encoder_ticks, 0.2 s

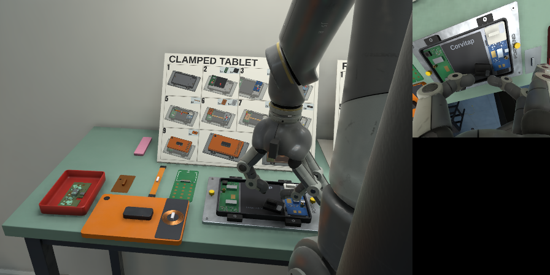R joints 11 3 -10 133 -13 51 102, 398 -131 54, 0 0 -100, -74 -68 0, 25, tips 0 -25 158, 30 118 163, 0 23 160, -30 125 157. Torso joints 667. Base. Camera -76 219 476, 82 -33 -46, -37 -93 2
2172,2085,1929,3561,1903,2628,3212,25,0,-25,158,30,118,163,0,23,160,-30,125,157,667,0,0,2048

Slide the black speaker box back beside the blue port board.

2172,2090,1929,3562,1906,2622,3210,25,0,-25,158,30,124,156,0,22,161,-30,124,157,667,0,0,2048
